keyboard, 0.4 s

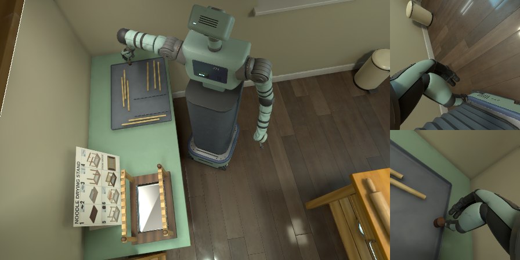R -596 1436 1251, 0 100 0, -98 0 20, 13, tips 12 27 105, 17 52 105, 3 53 105. L 354 1744 705, -39 92 10, -79 -28 -54, 30, tips 13 -18 104, 17 -61 105, 3 -60 105. Base. Camera 2300, -6 91 41, 100 6 0

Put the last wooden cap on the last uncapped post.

R> f25 k1 L> x1
